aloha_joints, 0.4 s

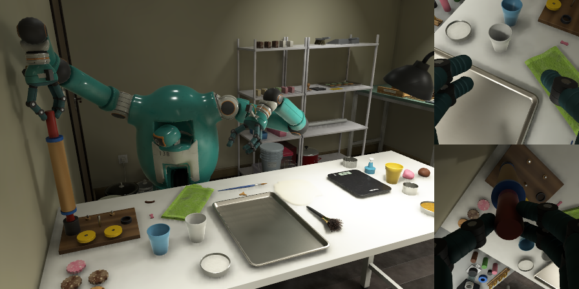R joints 132 65 -93 55 114 -115 -129, 510 -330 429, 0 0 -100, -85 52 0, 18, tips 0 -17 145, 12 17 146, -12 18 147. L joints 19 73 22 131 -81 71 -93, 402 250 265, 51 -60 -61, -76 -64 -1, 65, tips 0 42 145, 12 -40 146, -12 -40 146. Torso joints 474. Base. Camera 1489 131 652, -94 4 -33, 5 100 -3
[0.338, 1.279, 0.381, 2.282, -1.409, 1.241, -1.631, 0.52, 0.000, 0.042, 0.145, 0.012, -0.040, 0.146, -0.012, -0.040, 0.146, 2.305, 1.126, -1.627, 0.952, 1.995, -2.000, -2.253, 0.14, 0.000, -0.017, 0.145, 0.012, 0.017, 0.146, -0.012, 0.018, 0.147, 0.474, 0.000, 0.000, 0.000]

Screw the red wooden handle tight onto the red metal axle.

[0.342, 1.282, 0.382, 2.283, -1.407, 1.240, -1.629, 0.52, 0.000, 0.042, 0.145, 0.012, -0.041, 0.147, -0.012, -0.041, 0.147, 2.339, 1.138, -1.699, 0.972, 2.037, -1.971, -1.653, 0.02, 0.000, -0.003, 0.139, 0.012, 0.005, 0.142, -0.012, 0.006, 0.143, 0.473, 0.000, 0.000, 0.000]
